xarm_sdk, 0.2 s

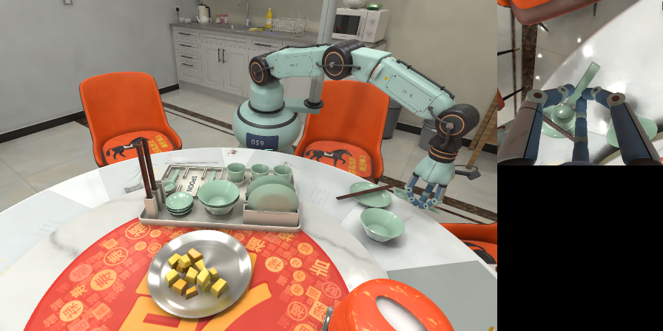R 438 517 60, 0 0 -100, 79 -61 0, 10, tips 0 -18 147, 7 7 145, -8 7 145. Base. Camera 1139 129 569, -83 -14 -54, -18 98 2
arm.set_servo_cartesian([437.9, 516.7, 60.0, 179.9, -0.3, 52.5])
arm.set_gripper_position(61)
arm.move_thumb(0.0, -18.3, 146.7)
arm.move_index(7.2, 7.1, 144.8)
arm.move_middle(-8.2, 7.2, 144.6)
base.move(0.0, 0.0, 0.0)

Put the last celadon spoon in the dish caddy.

arm.set_servo_cartesian([440.3, 476.6, 99.2, 179.9, -0.3, 49.0])
arm.set_gripper_position(0)
arm.move_thumb(0.0, -8.7, 142.7)
arm.move_index(0.8, 0.2, 140.8)
arm.move_middle(-4.1, 2.5, 141.5)
base.move(-0.1, -0.1, 0.0)
